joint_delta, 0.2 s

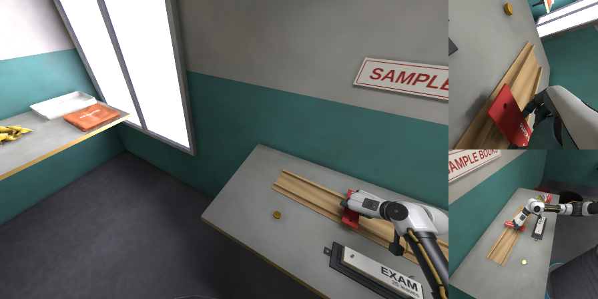R joints 9 43 94 65 -58 -73, 517 -425 48, 46 -24 -86, 49 87 2, 29, tips 15 15 124, 15 75 125, 6 44 66, -10 40 58, -21 40 53. Torso joints 409. Base. Camera 80 6 662, 76 11 -64, 14 -99 0

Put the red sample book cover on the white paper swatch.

R497523556460489595485t501518497i502483497m500500498r500501499l500500499 B500500500
